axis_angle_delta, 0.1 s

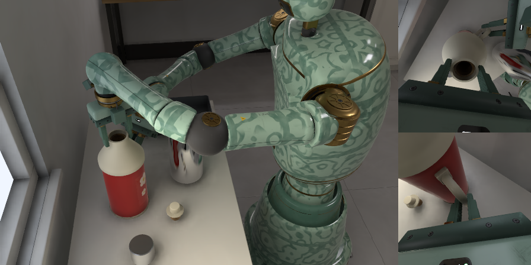R 620 60 838, 38 58 -72, 84 -54 1, 13. L 626 159 996, 0 0 -100, -84 -54 0, 56. Base. Camera 441 942 1688, -3 -75 -66, -100 4 0

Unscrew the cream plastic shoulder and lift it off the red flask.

right position: 0.0 -0.2 -0.1; rotation: -0.39 0.64 -0.66 0.2; gripper: 0.0
left position: -0.1 0.1 0.3; rotation: 0.02 0.00 1.00 24.0; gripper: 4.6
base: 0.0 0.0 0.0
